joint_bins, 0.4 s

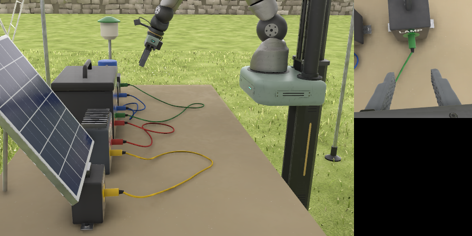R joints 19 27 -3 120 42 14 -61, 538 -161 924, 41 0 -91, 0 -100 0, 50. Torso joints 532. Base. Camera 558 1557 1230, -10 -95 -31, -100 9 2

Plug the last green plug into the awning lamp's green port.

126 115 122 137 122 134 132 117 128 128 128 128
